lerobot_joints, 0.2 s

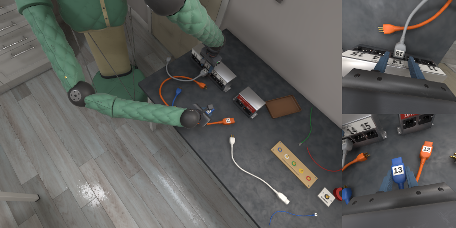R joints 59 -8 -73 63 -89 62 -57, 710 457 63, -30 68 -67, 92 40 0, 33. L joints 116 -4 135 131 -83 -41 -6, 455 537 96, 0 0 -100, -92 -40 0, 51. Torso joints 723. Base. Camera 1079 91 1053, -37 16 -91, 26 96 6
{"right_j1.pos": 58.9, "right_j2.pos": -8.2, "right_j3.pos": -73.3, "right_j4.pos": 63.2, "right_j5.pos": -88.7, "right_j6.pos": 62.3, "right_j7.pos": -57.0, "right_grip.pos": 30, "left_j1.pos": 116.3, "left_j2.pos": -4.2, "left_j3.pos": 135.2, "left_j4.pos": 131.0, "left_j5.pos": -83.2, "left_j6.pos": -41.1, "left_j7.pos": -5.6, "left_grip.pos": 47, "t1.pos": 723.2, "forward.pos": 0.0, "left.pos": 0.0, "turn_left.pos": 0.0}

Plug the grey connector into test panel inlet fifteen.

{"right_j1.pos": 59.0, "right_j2.pos": -8.2, "right_j3.pos": -73.3, "right_j4.pos": 63.2, "right_j5.pos": -88.6, "right_j6.pos": 62.4, "right_j7.pos": -57.0, "right_grip.pos": 0, "left_j1.pos": 114.7, "left_j2.pos": -4.7, "left_j3.pos": 135.0, "left_j4.pos": 130.6, "left_j5.pos": -81.8, "left_j6.pos": -42.2, "left_j7.pos": -6.0, "left_grip.pos": 47, "t1.pos": 721.8, "forward.pos": -0.1, "left.pos": 0.1, "turn_left.pos": 0.0}
